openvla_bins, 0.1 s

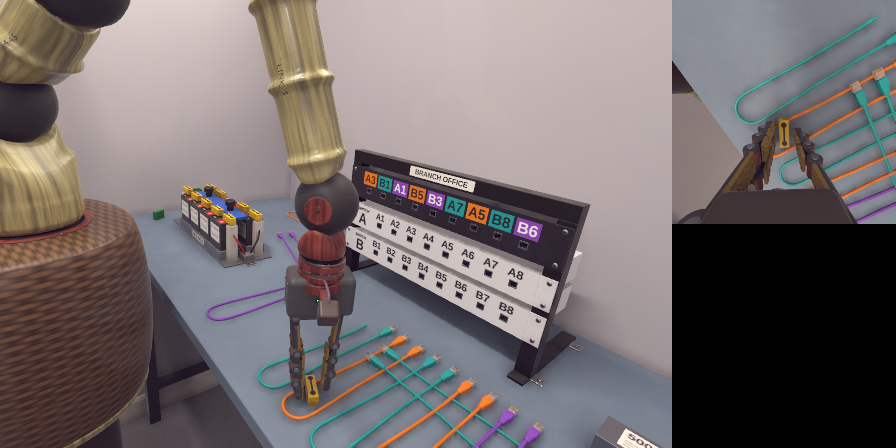R -36 233 575, -9 94 33, 98 2 22, 29. Base. Camera 440, 9 -94 -33

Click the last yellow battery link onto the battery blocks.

128 129 129 128 128 128 56 128 128 128
